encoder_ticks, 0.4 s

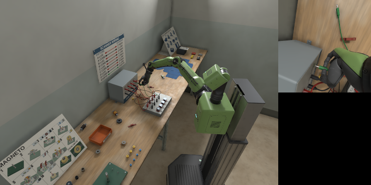R joints -51 121 57 57 -100, 556 -529 95, 66 66 -35, -18 -31 -93, 1, tips 19 34 106, 21 55 108, 7 45 62, -10 43 56. Torso joints 561. Base. Camera 439 855 1059, 7 -79 -61, -100 -8 -1
1470,3424,2693,2698,907,1,19,34,106,21,55,108,7,45,62,-10,43,56,561,0,0,2048

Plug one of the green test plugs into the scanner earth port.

1466,3431,2690,2689,910,0,19,44,101,21,46,103,7,45,62,-10,43,56,561,0,0,2048
